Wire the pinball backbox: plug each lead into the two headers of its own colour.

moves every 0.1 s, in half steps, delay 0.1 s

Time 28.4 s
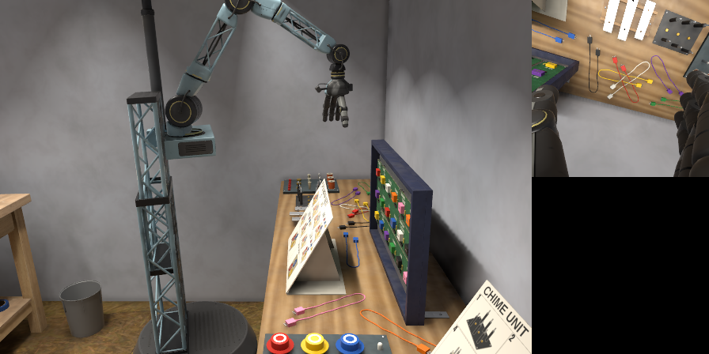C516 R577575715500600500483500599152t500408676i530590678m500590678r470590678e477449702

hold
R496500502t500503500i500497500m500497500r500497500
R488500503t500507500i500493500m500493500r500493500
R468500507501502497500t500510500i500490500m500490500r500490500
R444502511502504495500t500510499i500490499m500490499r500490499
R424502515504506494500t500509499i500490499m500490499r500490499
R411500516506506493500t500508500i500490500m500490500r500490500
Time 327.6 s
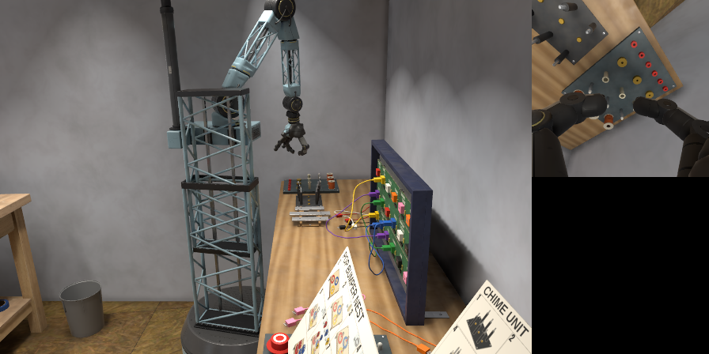C516 R536633809506599514429494570029t500472658i530625657m500525660r470622659e519451779

B498500503
B492500500
B482500499
B472500500
B462500500
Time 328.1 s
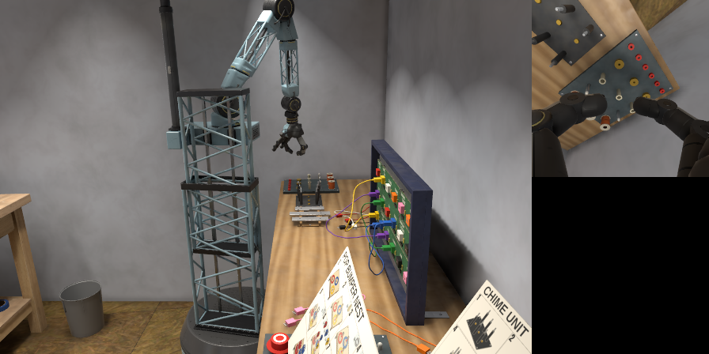C516 R534633806505599514429494570029t500472658i530625657m500525660r470622659e517451774

B454500500
B446500499
B439500499
B433500500
B430500500
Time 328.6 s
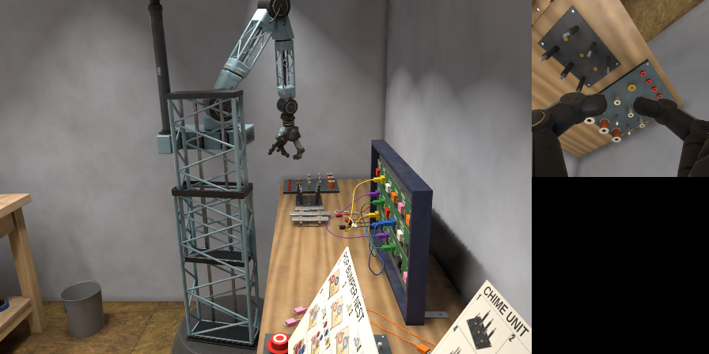C516 R527633780505599514429494570029t500472658i530625657m500525660r470622659e509451747

B427500500
B426500500
B426500500
B428500500
B431500500
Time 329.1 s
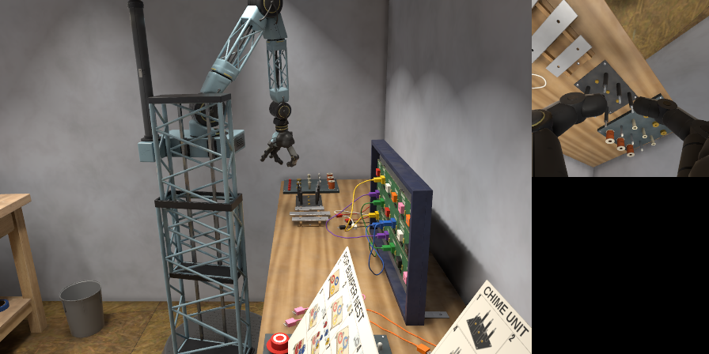C516 R517633744505599514429494570029t500472658i530625657m500525660r470622659e500451711

B435500501
B441500500
B448500500
B457500500
B465500500
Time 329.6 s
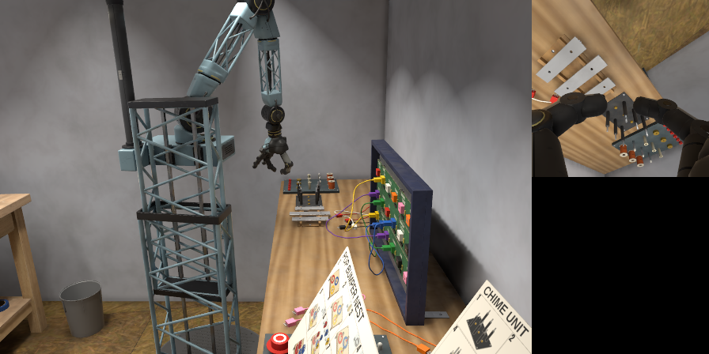C516 R509633715506599514429494570029t500472658i530625657m500525660r470622659e492451683

B474500500
B484500500
hold
B500500495
B501500488
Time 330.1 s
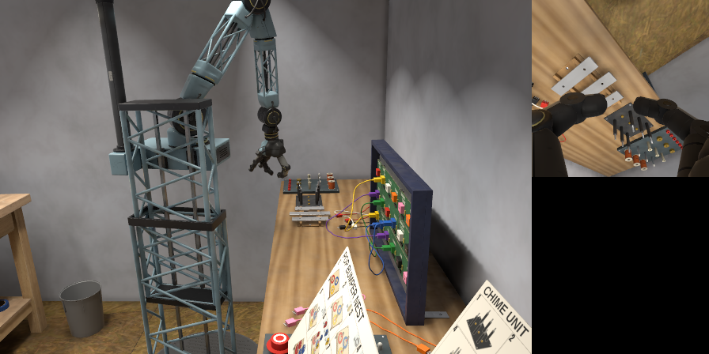C516 R506633706506599515429494570029t500472658i530625657m500525660r470622659e490451676

B500500479
R501500497 B500500472
B500500463
B500500456
R501500497 B500500449
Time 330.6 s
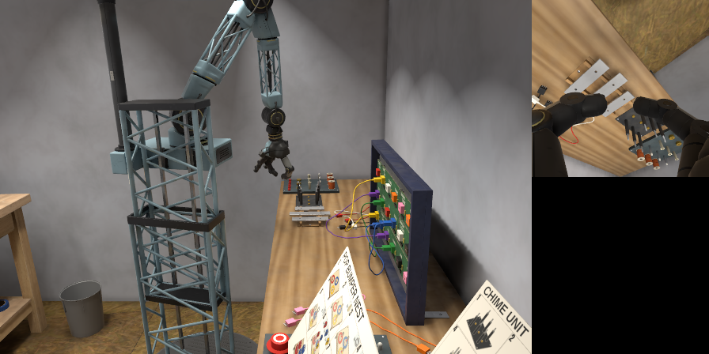C516 R513633698507599514436494577029t500472658i530625657m500525660r470622659e494451668

B500500443
B500500437
B500500432
B500500427
B500500423
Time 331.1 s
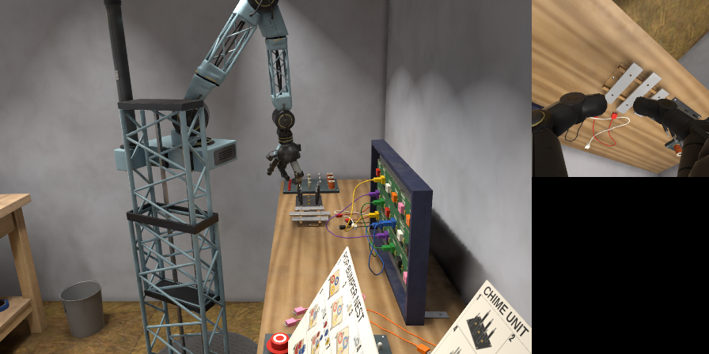C516 R524633676510599512454494589029t500472658i530625657m500525660r470622659e500451651

B500500420
B500500418
B500500417
B500500416
B500500416
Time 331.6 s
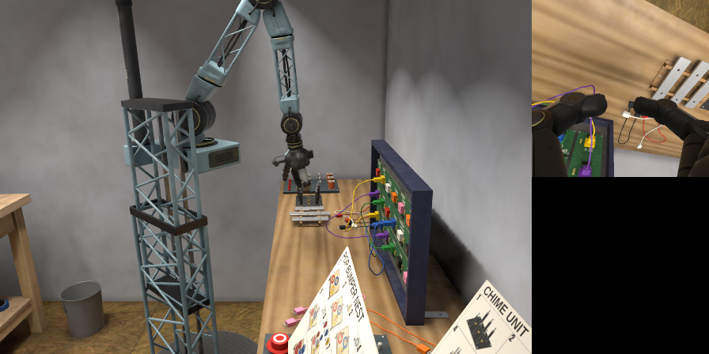C516 R532633645512599509481494598029t500472658i530625657m500525660r470622659e501451627

B500500417
B500500419
B500500421
B500500424
B500500428
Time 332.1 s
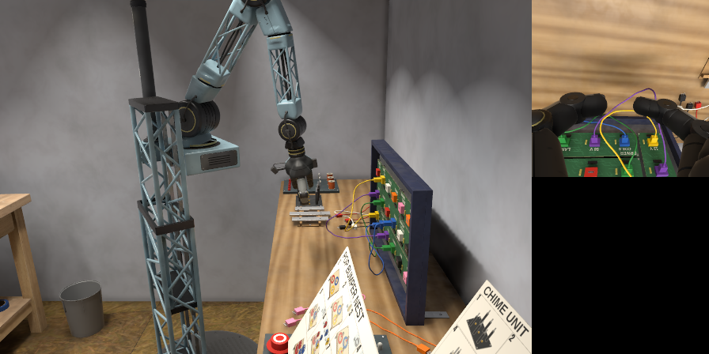C516 R530633613514599505510494599029t500472658i530625657m500525660r470622659e496451605

B500500433
B500500438
B500500444
B500500451
B500500458
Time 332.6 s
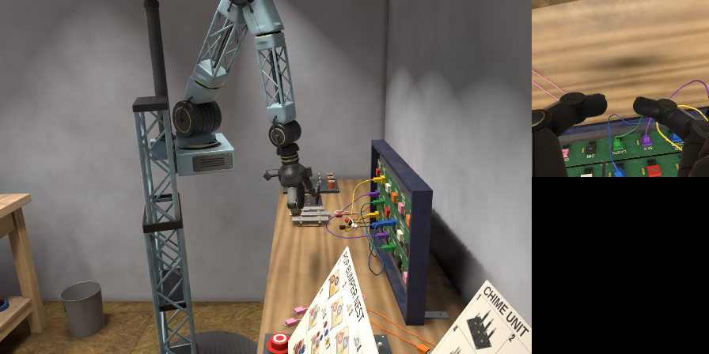C516 R523633590515599502531494595029t500472658i530625657m500525660r470622659e488451590

R501500502 B500500466
B500500473
B500500481
B500500489
R501500502
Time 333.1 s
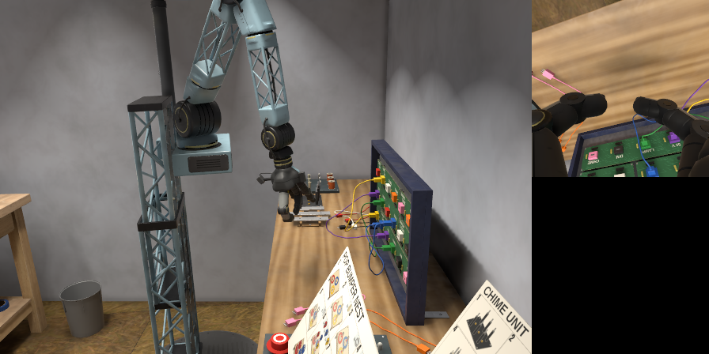C516 R518633580515599500541494591029t500472658i530625657m500525660r470622659e483451584

hold
hold
hold
R503498507504504509500
R509494520510508518500
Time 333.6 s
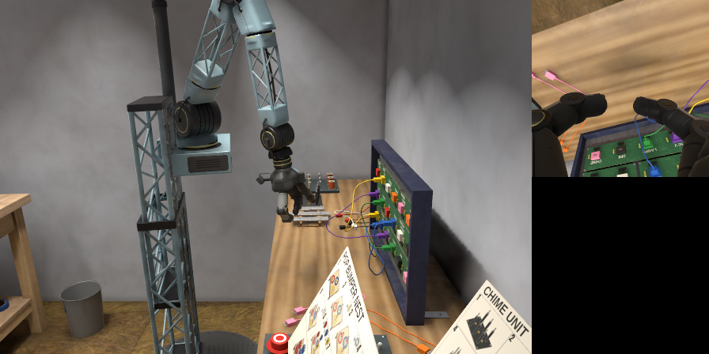C516 R517633579515599500541494591029t500472658i530625657m500525660r470622659e485451585

R520488542510518519500
R525484559510528519500e536492565
R529478574508538514500e525488565
R535476587505544507500e512484564
R537474597501548502500e505480568
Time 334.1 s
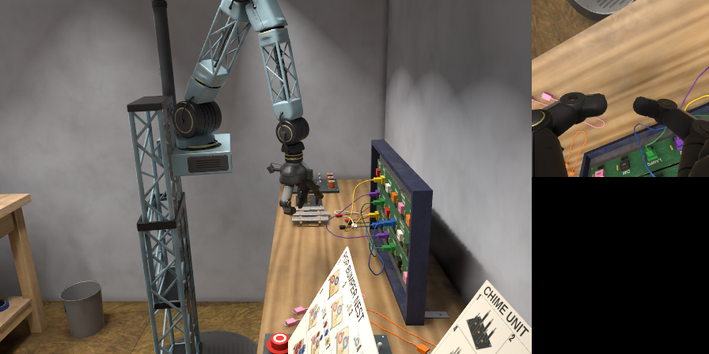C516 R523629593502600507562494578029t500472658i530624657m500525660r470622659e492448602

R538474601500548500500e499482565
R539474598500548500500e497482564
R540476596502548499500e496486562
R537478593502546499500e497488560
R532486586500542500500e504494557
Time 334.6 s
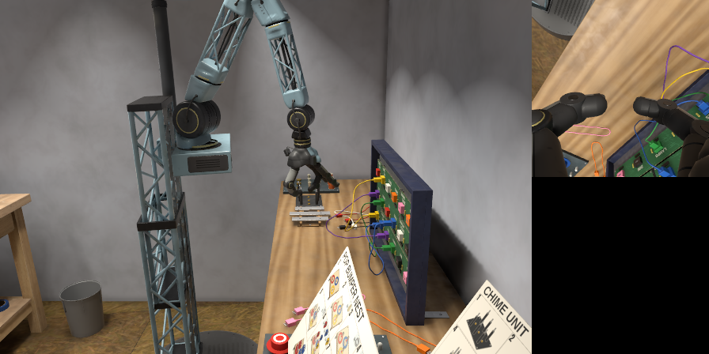C516 R533623618504600505589494546029t500472658i530625657m500525660r470622659e492444620

R529494579499538498500e511498556
R525500570497534499500e513502557
R520502557495528498500e512502560
R515504546495522498500
R515504541495520498500
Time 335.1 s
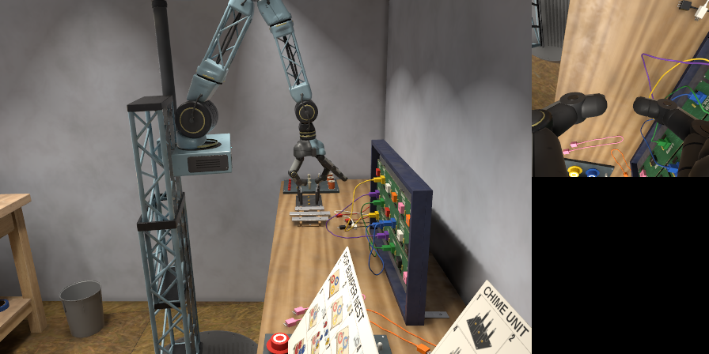C516 R539622636506600501598494518029t500472658i530624657m500525660r470622659e495444635

R514506539493520499500e508508566
R515506541491520499500e505508569
R515506546491520499500e506510571
R516506548491522499500e507512573
R517506549491522499500e506514571
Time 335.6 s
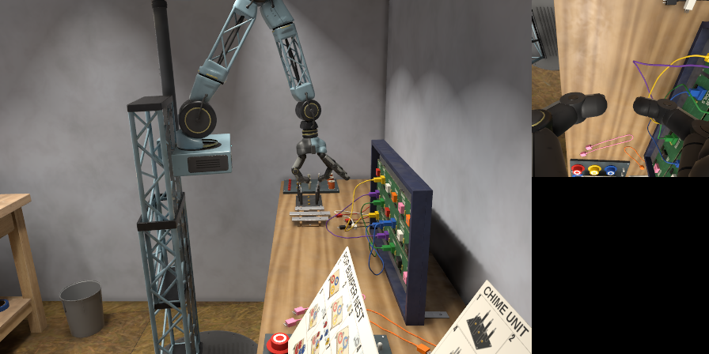C516 R543623647506600493600494500029t500472658i530624657m500525660r470622659e497447652

R517508551489524500500e505516569
R523508564487530501500e510524574
R529512579486538502500e516532578
R533514594483544505500e523540586
R537516604481548506500e526550593
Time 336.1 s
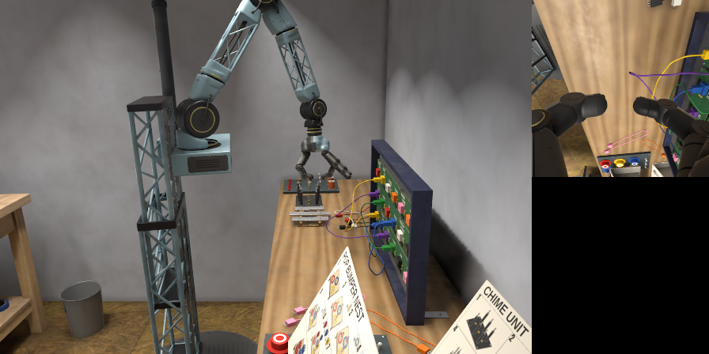C516 R549626663501598482596494473029t500472658i530624657m500525660r470622659e501454671

R538516606482552508500e531560593
R538522601482552510500
R540534585485550511500e556580565
R543554562486550513500e572590548
R546570541489550511500e581602533
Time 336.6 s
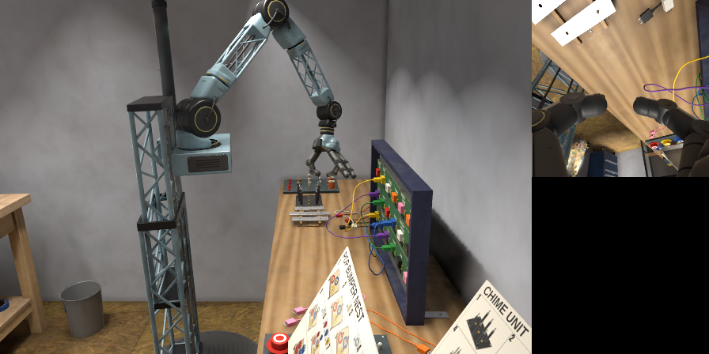C516 R559632687482594470575493435029t500472658i530624657m500525660r470622659e513472691

R548584527493550509500
R548592521496550506500
R548594517499550503500
R549592512502548499500
R545588505502542499500
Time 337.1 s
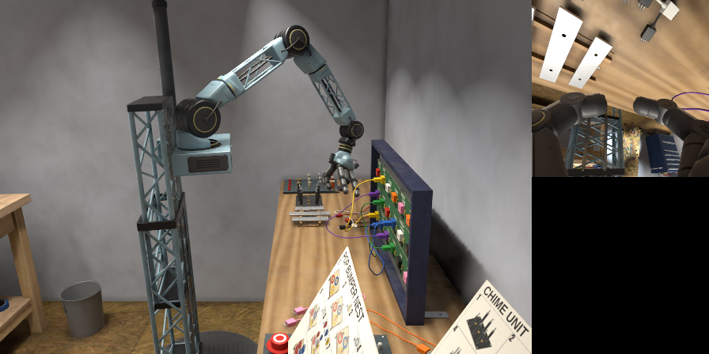C516 R570654694463590477540493409029t500472658i530624657m500525660r470622659e532499694

R541580489502532499500
R536570472502518499500
R532560458503508497500
R526556454
R522548454
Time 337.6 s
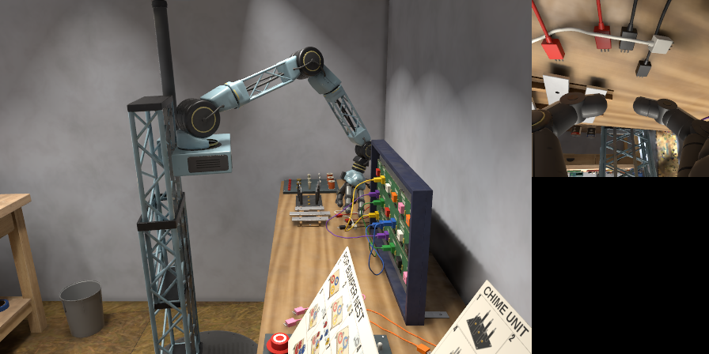C516 R580672689459590485521493402029t500472658i530624657m500525660r470622659e543516689

R512540462
R505528472
R502516484
R501506491
R500502496
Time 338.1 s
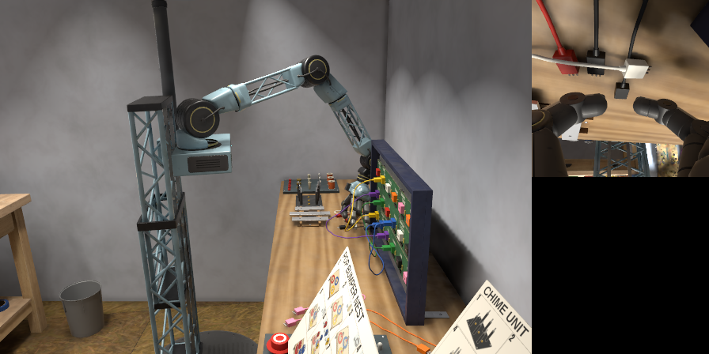C516 R582680682460590485521494402029t500472658i530624657m500525660r470622659e546521686

hold
hold
hold
R495506498500502500500
R490514496
R486522493498504501500
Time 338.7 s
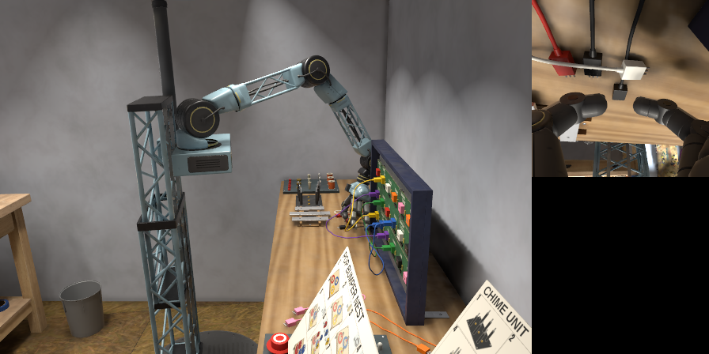C516 R581681681460590486520494402029t500472658i530624657m500525660r470622659e546522686

R485524491
R486522493500502500500
R490518496
R493514499
R496512500
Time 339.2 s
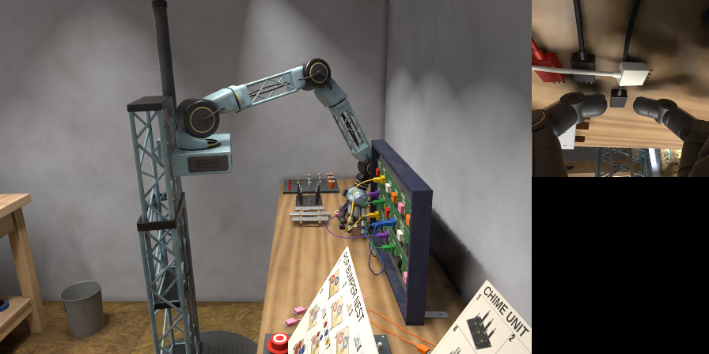C516 R578687680459590486519493402029t500472658i530624657m500525660r470622659e547525686

hold
hold
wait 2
R500500500
R500502500
hold
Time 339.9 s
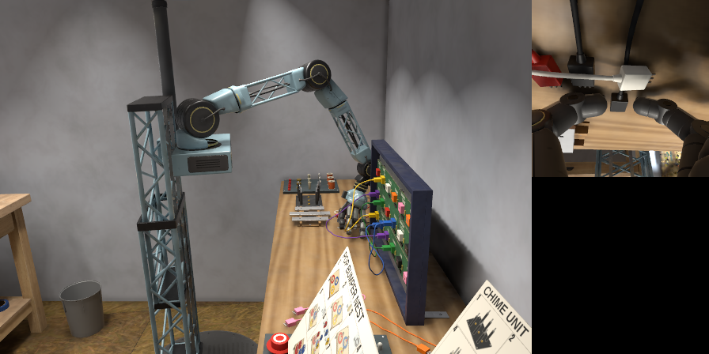C516 R578688680459590486519493402029t500472658i530624657m500525660r470622659e547526686

R500504500
R500500500
hold
hold
R499500498
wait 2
Rt500503500m500497500r500503497
Rt500505500m500495500
Rm500495500
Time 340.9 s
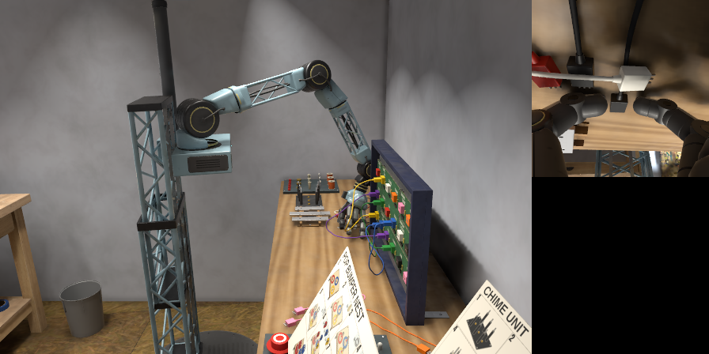C516 R578688680459590486519493402027t500474658i530624657m500524660r470622660e547526686

Rt500504500m500495500
Rt500503500m500495500
Rt500503500m500495500
Rt500499500m500499500
Rt500500499i500497503m500497498r500502498
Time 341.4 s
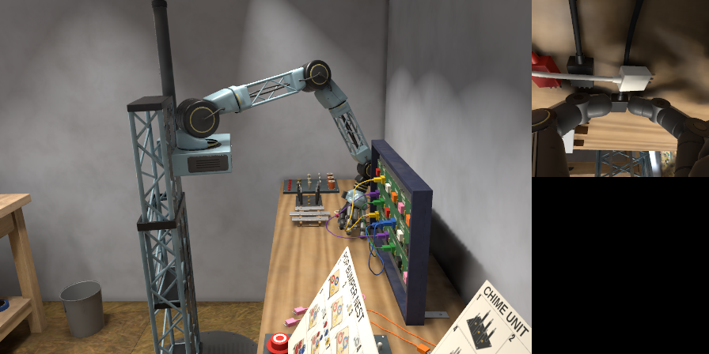C516 R578688680459590486519493402017t500478658i530625657m500518661r470621660e547526686

Rt500501498i500493506m500496497r500497502
Rt500503498i500493506m500494497r500495504
Ri500492506m500495498r500494504
Ri500492506r500497502
R500500500i500492506m500496499r500499501
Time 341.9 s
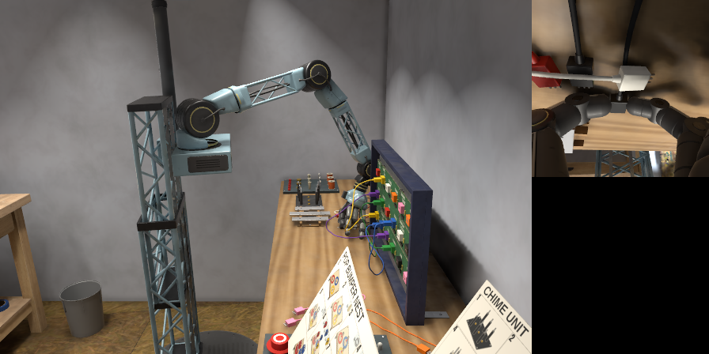C516 R578688680460590486519493402016t500478657i530619661m500517659r470610669e547526686

Ri500492506
Rt500503499
R496500500504500498500t500504499i500492506m500494498r500501499
R489498500507498495500m500494497r500498501
R480494498508498488500t500505498m500493497
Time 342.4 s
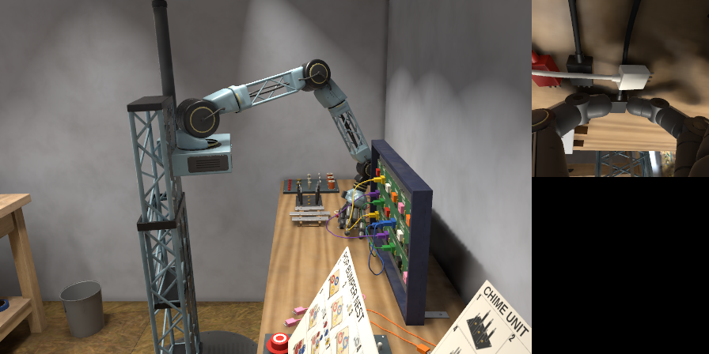C516 R578687680462591486519493402015t500478658i530617664m500517660r470608670e546524686

R471494488506500484500i500492505
R467492479506504482500i500492505r500503498
R470494469505506485500i500492505
R472494464505506487500i500492505
R474494459503504488500i500492505r500503498
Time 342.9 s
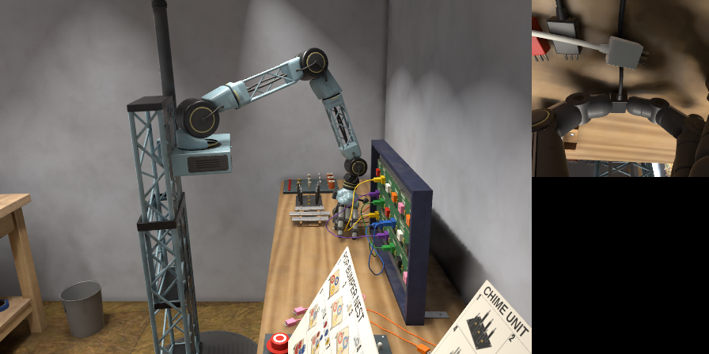C516 R571686674474596491516494401015t500478658i530606670m500517660r470605672e544512683

R477490462502504490500i500492505
R482484468501502493500i500492504
R487484479
R493488490
Ri500497501
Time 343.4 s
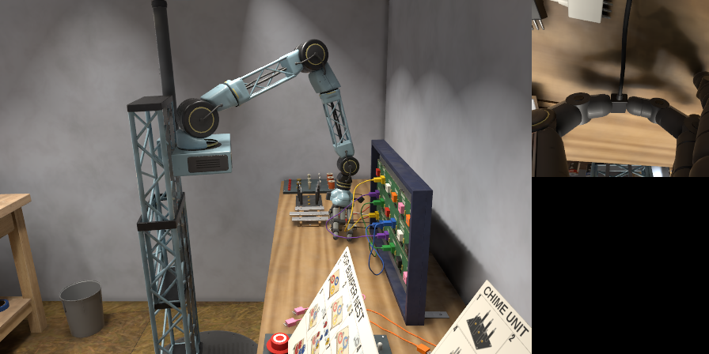C516 R567683667480598492514495401015t500478658i530596676m500517660r470605672e543506678

R500500500
hold
R499500503t500507497i500502499m500489495r500504497
R500496506t500510495i500503499m500484491
R501492519i500502499
R504484535t500510495i500499500m500484491r500504498
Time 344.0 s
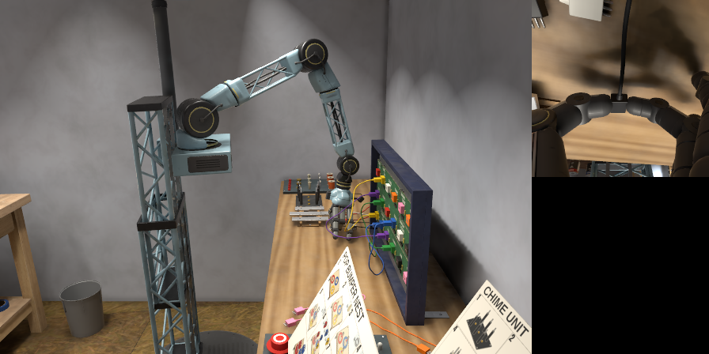C516 R567683668479598492514495401014t500479657i530596675m500516660r470604673e543505679

R505478552
R507472562
R508466564
R508456560r500498501
R504442550
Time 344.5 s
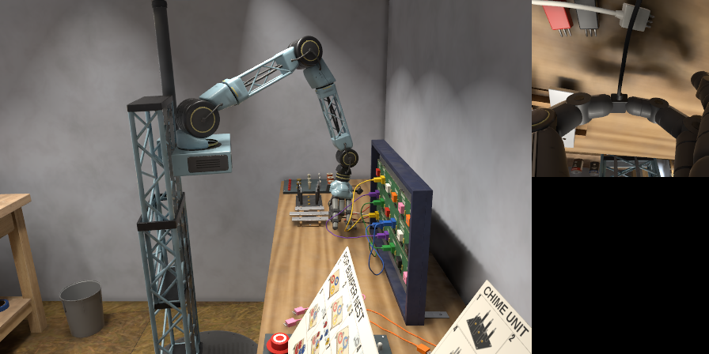C516 R568676682480598492514495401014t500479657i530595676m500516660r470608670e536501688

R502424540
R501408532r500497502
R499400529
R500396526
R499396524501494502500
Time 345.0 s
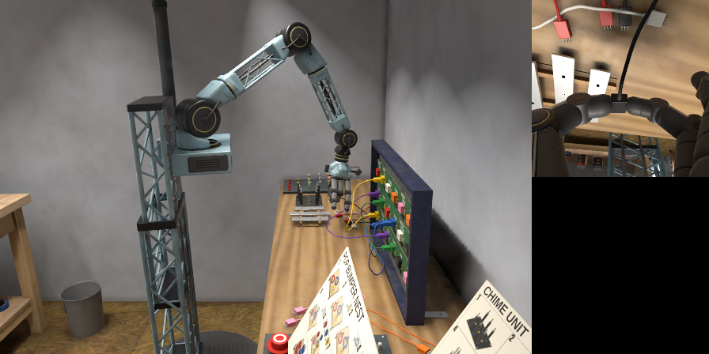C516 R569654692480598492514495401014t500479657i530595676m500516660r470604673e524484690

R499396518499486503500r500501499
R498394510499476503500
R498394505498468505500
R497394503498464505500r500498501e452442475
R499394503498462505500
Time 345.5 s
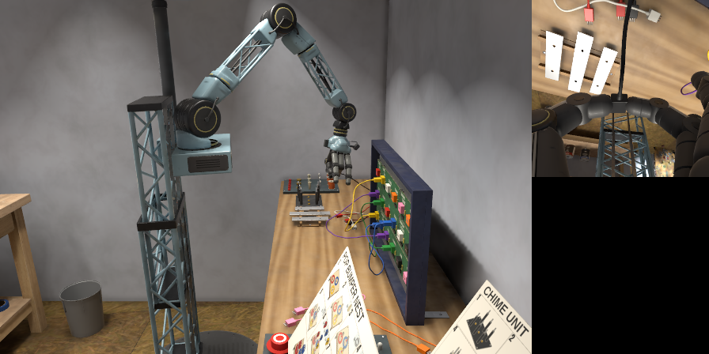C516 R568627695480597488532495405014t500479657i530595676m500516660r470604672e510468686

R498392501498460505500r500496502
R496392502498460505500
R496394502495460504500
R500398500495460504500r500497501
R504402498495460504500
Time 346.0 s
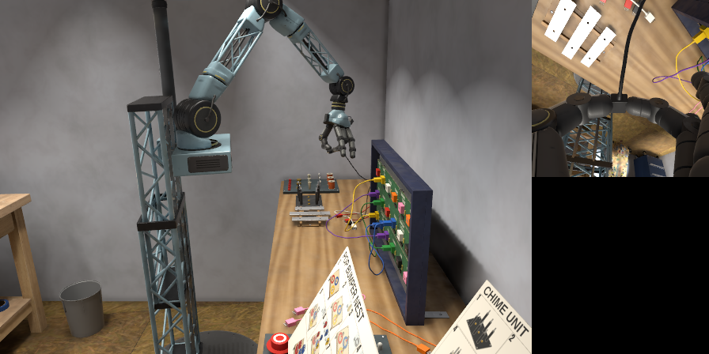C516 R568600695483596479563494422014t500479657i530595676m500516660r470600674e497455680

R510408498497462503500
R511414495495462504500m500484492r500497501
R513418495495462504500
R516420496495460504500
R517420493496460502500
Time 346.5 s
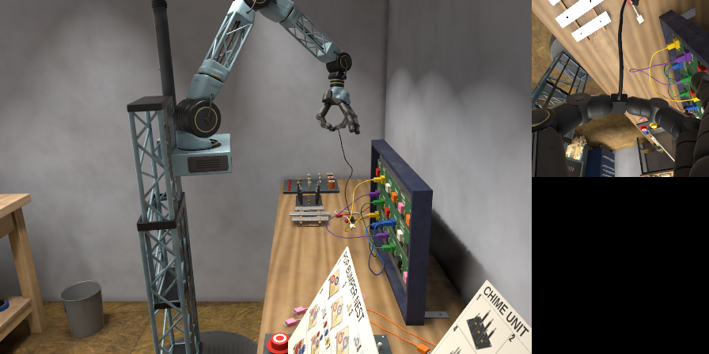C516 R570577694489595471585494448014t500479658i530595676m500516660r470595676e488448673

R517420493496460502500
R515422494494462502500
R513428495494466502500
R513442495496474502500
R507462495498482501500
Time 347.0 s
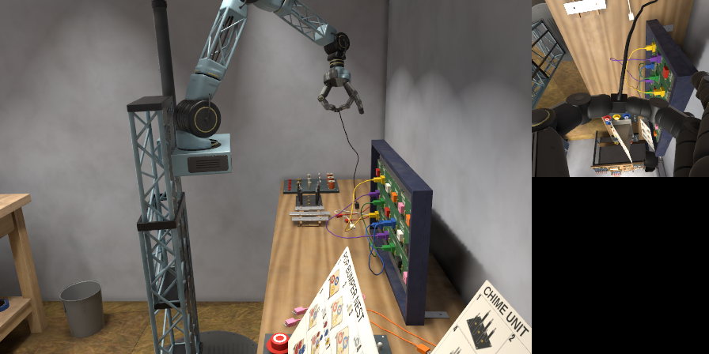C516 R574558693498594466598494479014t500479658i530595676m500516660r470595676e482443668

R504482498
R503494501499496498500
hold
hold
hold
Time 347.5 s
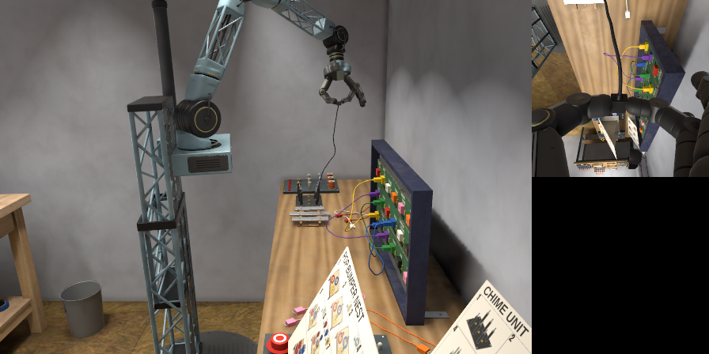C516 R575554692501594465599494486014t500479658i530595676m500516660r470595676e481442667

hold
hold
hold
R499498498
hold
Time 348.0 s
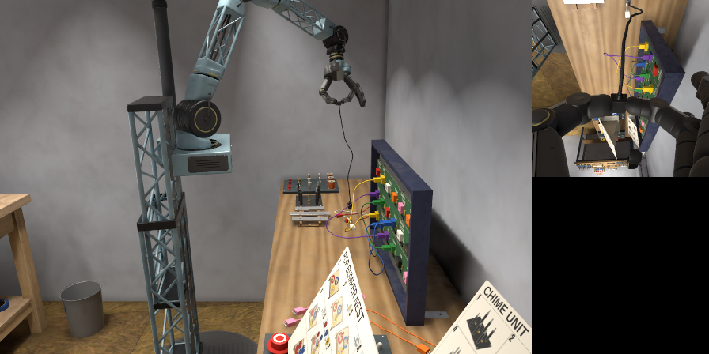C516 R575554692501594465599494485014t500479658i530595676m500516660r470595676e481442667

hold
hold
hold
hold
hold
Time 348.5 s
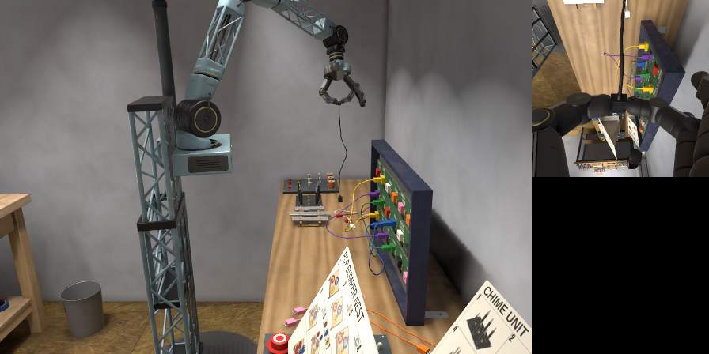C516 R575554692501594465599494485014t500479658i530595676m500516660r470595676e480442667

hold
R500500500
hold
hold
hold
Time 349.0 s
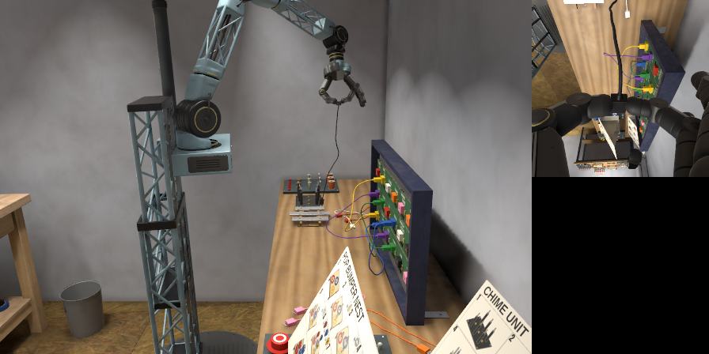C516 R575554692501594465599494485014t500479658i530595676m500516660r470595676e481442667

hold
hold
hold
hold
hold
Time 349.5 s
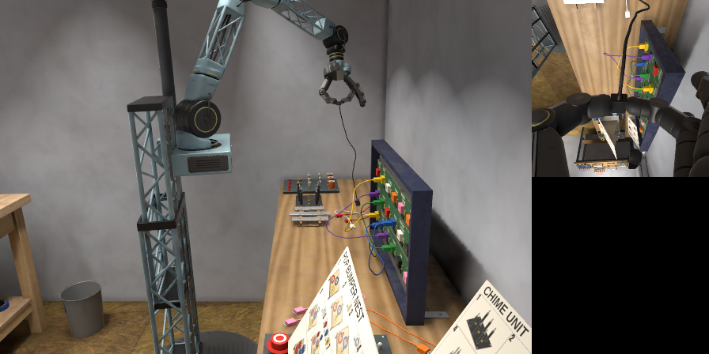C516 R575554692501594465599494485014t500479658i530595676m500516660r470595676e481442667

hold
hold
hold
hold
hold
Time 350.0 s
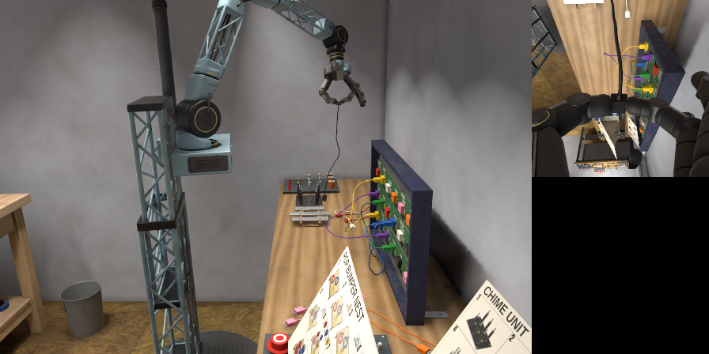C516 R575554692501594465599494485014t500479658i530595676m500516660r470595676e481442667

hold
hold
hold
hold
hold
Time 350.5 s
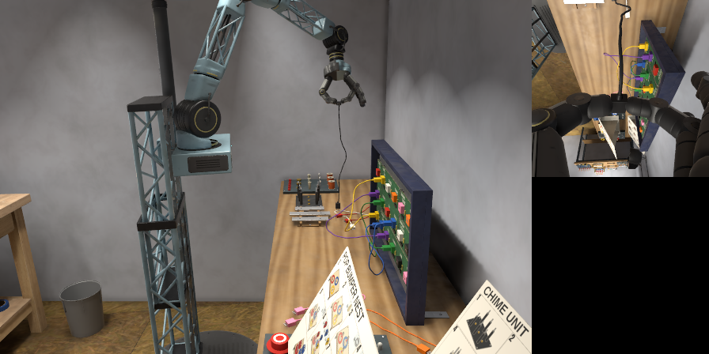C516 R575554692501594465599494485014t500479658i530595676m500516660r470595676e481442667

hold
hold
hold
hold
hold
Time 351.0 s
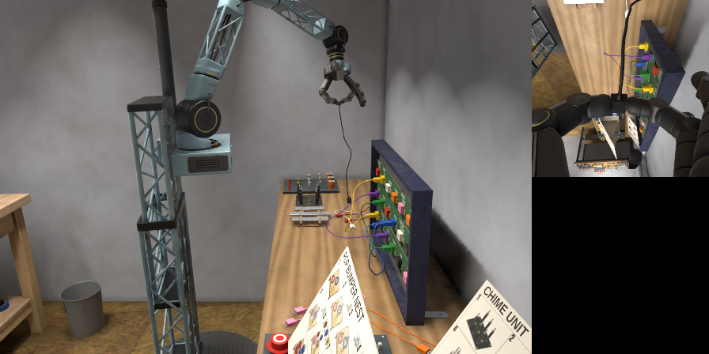C516 R575554692501594465599494485014t500479658i530595676m500516660r470595676e481442667

hold
hold
hold
hold
hold
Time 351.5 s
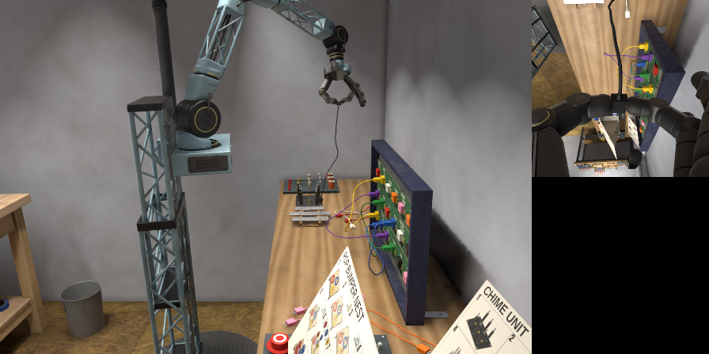C516 R575554692501594465599494485014t500479658i530595676m500516660r470595676e481442667

hold
hold
hold
hold
hold
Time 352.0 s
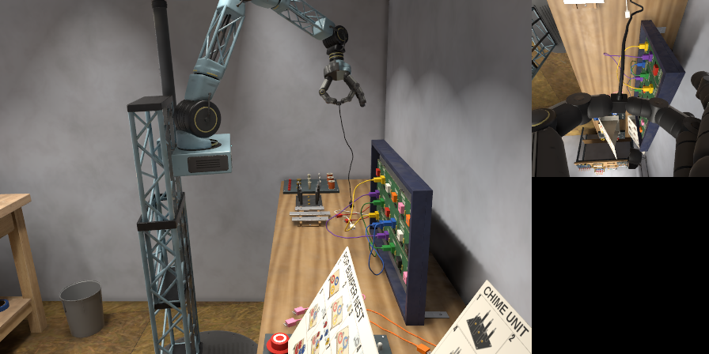C516 R575554692501594465599494485014t500479658i530595676m500516660r470595676e481442667

hold
hold
hold
hold
hold
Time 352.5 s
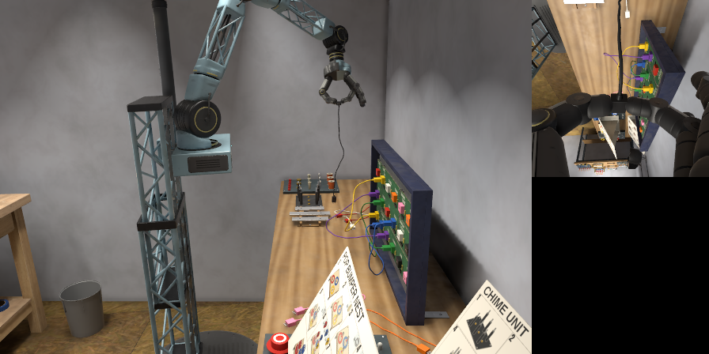C516 R575554692501594465599494485014t500479658i530595676m500516660r470595676e481442667

hold
hold
hold
hold
hold
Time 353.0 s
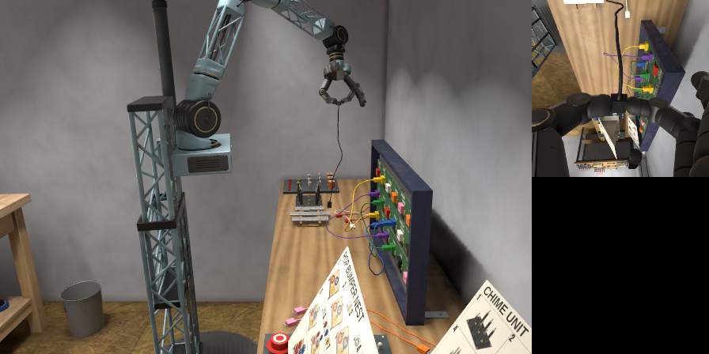C516 R575554692501594465599494485014t500479658i530595676m500516660r470595676e481442667

hold
hold
hold
hold
hold
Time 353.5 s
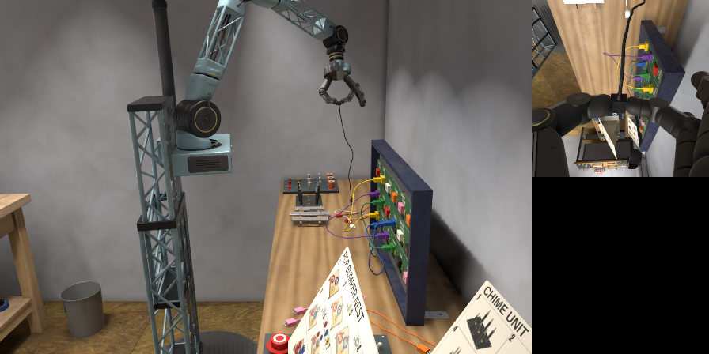C516 R575554692501594465599494485014t500479658i530595676m500516660r470595676e481442667

hold
hold
hold
hold
hold
